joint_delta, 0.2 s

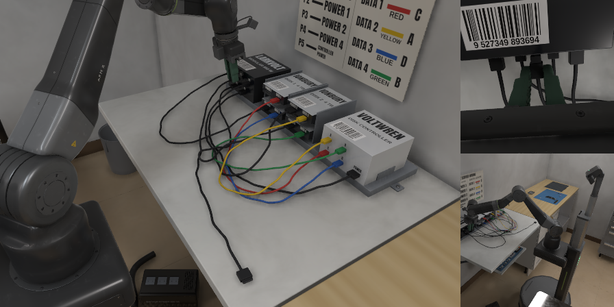R joints -37 56 51 -6 66 38, 667 342 89, 17 0 -99, 1 -100 0, 15. Torso joints 490. Base. Camera 114 -567 575, 41 69 -59, 86 -51 1

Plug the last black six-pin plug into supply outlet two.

R502504491501505498485 B500500500
